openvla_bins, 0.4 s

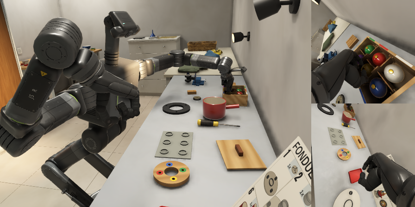R -79 47 548, 5 93 35, 85 -23 48, 1, tips 18 34 107, 19 59 108, 7 43 74, -10 40 66, -22 39 60. L 461 -73 1480, 6 93 37, -45 36 -82, 6, tips 17 -31 106, 18 -62 108, 6 -43 72, -10 -41 64, -22 -39 59. Base. Camera 1316, -5 -93 -35

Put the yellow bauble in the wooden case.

128 128 128 128 128 128 4 128 128 128 128 128 128 128 128 128 128 128 128 128 128 128 127 110 121 128 128 128 16 128 128 128 128 128 128 128 128 129 128 129 129 128 128 128 128 128 128
